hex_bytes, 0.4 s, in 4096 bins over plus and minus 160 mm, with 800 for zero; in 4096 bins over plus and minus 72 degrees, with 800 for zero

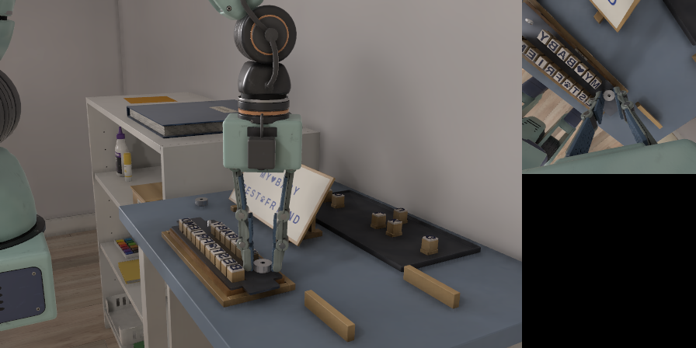R 4 287 649, 0 100 0, 100 0 -6, 24. Base. Camera 333, 0 26 96, 100 0 0

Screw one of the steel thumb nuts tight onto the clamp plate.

8008008007FE800D85E76800800800
